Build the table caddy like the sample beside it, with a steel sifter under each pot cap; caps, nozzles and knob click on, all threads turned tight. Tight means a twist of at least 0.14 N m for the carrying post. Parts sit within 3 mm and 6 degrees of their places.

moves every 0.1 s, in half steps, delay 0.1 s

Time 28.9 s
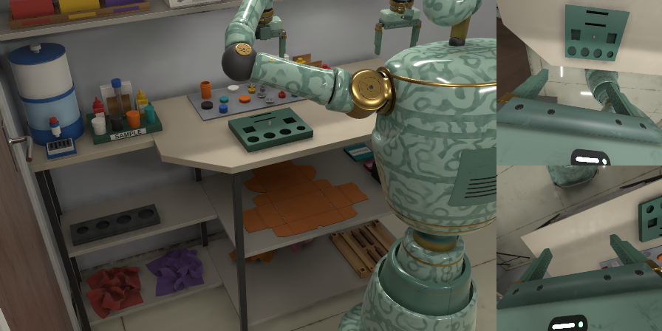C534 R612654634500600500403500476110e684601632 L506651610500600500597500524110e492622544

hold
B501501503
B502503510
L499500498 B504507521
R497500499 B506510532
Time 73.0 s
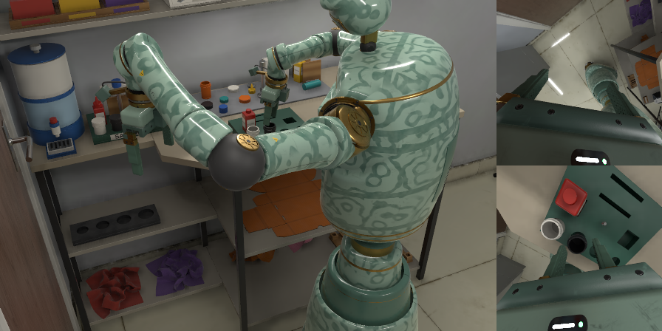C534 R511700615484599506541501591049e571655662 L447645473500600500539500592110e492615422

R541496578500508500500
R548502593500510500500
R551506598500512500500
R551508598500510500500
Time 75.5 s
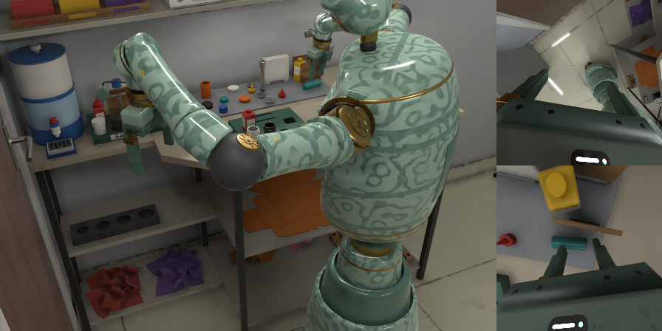C534 R559709715488599512571500571049e618636662 L447645473500600500539500592110e492615422

hold
R499498498
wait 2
R500500500
hold
R500498500503500501500
R494486499505500504500
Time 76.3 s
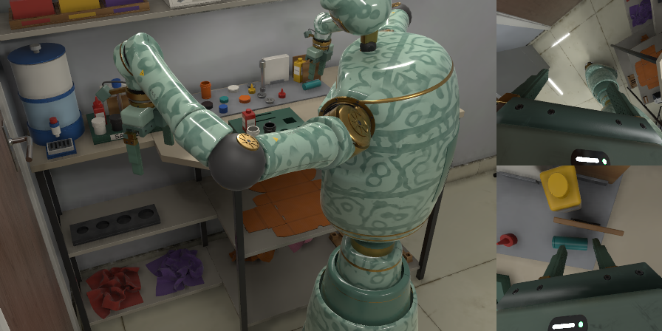C534 R559709715488599512571500571049e618636662 L447645473500600500539500592110e492615422

R491474496508500509500
R482464494514500515500
R475458494521500520500
R470452493525500525500e540476480
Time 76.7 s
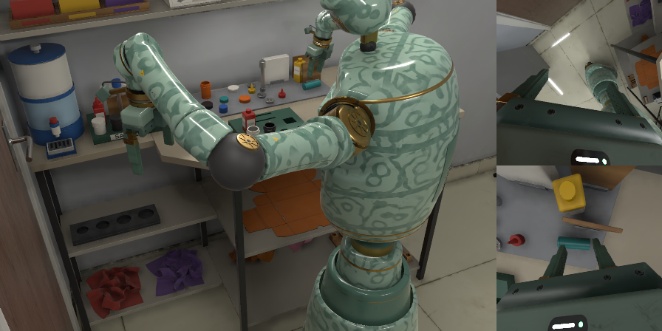C534 R556705715482597518571500571049e622633661 L447645473500600500539500592110e492615422

R469452496525500525500e533480482
R464456522519500519500
R462468554512498512500
R462490575
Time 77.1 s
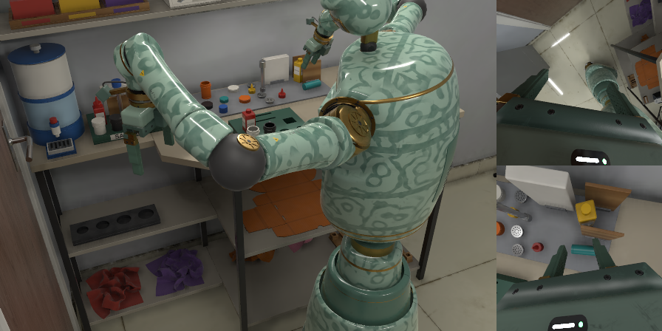C534 R550695715467588533571500571049e627629658 L447645473500600500539500592110e492615422

R467514576
R479530557501500502500
R489536532
R498542513
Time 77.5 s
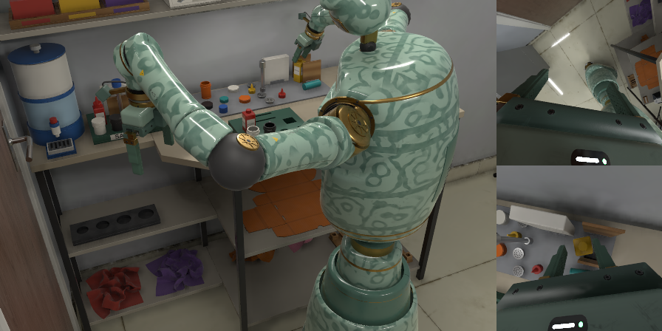C534 R543696730464587535570500571049e617637662 L447645473500600500539500592110e492615422

R499544503
R501542502
R502536499
R502522499
